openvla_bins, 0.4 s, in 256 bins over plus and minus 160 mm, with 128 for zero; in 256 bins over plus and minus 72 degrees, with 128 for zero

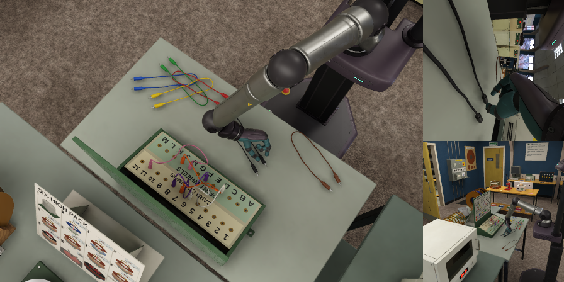R 179 51 1400, 38 84 39, 87 -46 15, 10, tips 15 29 124, 15 65 125, 7 43 74, -10 40 66, -21 39 60. Base. Camera 2192, -1 -32 -95

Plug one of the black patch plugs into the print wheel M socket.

127 133 139 127 128 128 28 128 128 128 128 128 128 128 128 128 128 128 128 128 128 128 128 128 128
